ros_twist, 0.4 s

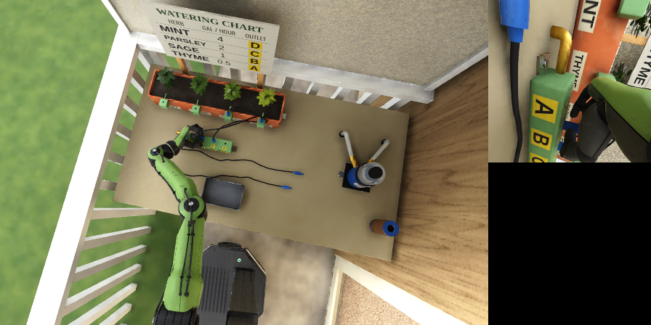R 126 -784 48, -90 -11 -42, 12 -99 0, 10, tips 14 29 105, 17 65 108, 6 44 65, -10 42 57. Base. Camera -90 -505 1234, 3 -16 -99, -99 -11 -1

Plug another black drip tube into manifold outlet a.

twist: {linear: {x: 0.084, y: 0.018, z: 0.033}, angular: {x: 0.01, y: -0.06, z: 0.14}}
gripper: {position: 0.011}
thumb: {thumb_x: 0.004, thumb_y: 0.001, thumb_z: 0.002}
index: {index_x: 0.002, index_y: -0.005, index_z: 0.000}
middle: {middle_x: 0.000, middle_y: 0.000, middle_z: 0.009}
ring: {ring_x: 0.000, ring_y: -0.003, ring_z: 0.011}
cmd_vel: {linear: {x: 0.000, y: 0.000}, angular: {z: 0.000}}
